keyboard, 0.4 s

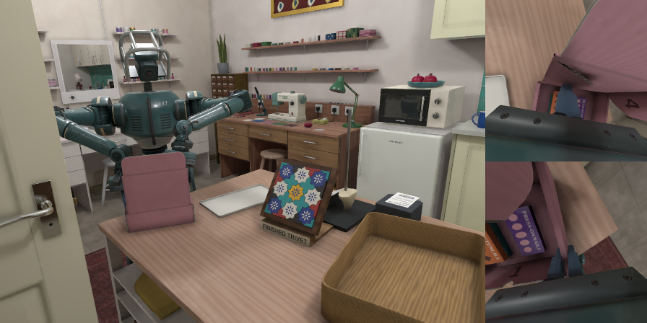R -459 504 1137, 0 100 0, -96 0 -28, 9. L -252 403 1080, -9 86 -50, -95 -22 -22, 0. Base. Camera 557, -1 29 96, 100 4 0

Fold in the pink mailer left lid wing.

R> x9 L> s4
